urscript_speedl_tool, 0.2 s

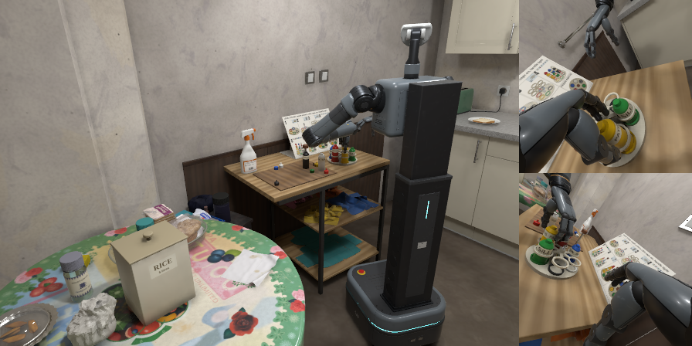R 689 627 2228, -29 96 1, -96 -29 6, 96, tips 17 -13 122, 29 106 123, 6 107 125, -18 107 121. L 502 661 1995, 1 100 1, -25 1 -97, 59, tips 16 -9 124, 27 -84 125, 6 -84 125, -13 -40 66. Base. Camera 762, -2 37 93, 100 5 0

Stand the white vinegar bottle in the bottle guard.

speedl(in_tool([0.000, 0.000, 0.000, 0.00, 0.00, 0.00]), a=5) # right
rq_move(1) # right
set_thumb([0.000, 0.000, 0.000]) # right
set_index([0.000, 0.000, 0.000]) # right
set_middle([0.000, 0.000, 0.000]) # right
set_ring([0.000, 0.000, 0.000]) # right
speedl(in_tool([-0.003, 0.002, -0.090, 0.00, 0.00, 0.00]), a=5) # left
rq_move(98) # left
set_thumb([0.000, 0.000, 0.000]) # left
set_index([0.000, 0.000, 0.000]) # left
set_middle([0.000, 0.000, 0.000]) # left
set_ring([0.000, 0.000, 0.000]) # left
set_base([0.000, 0.000, 0.00])
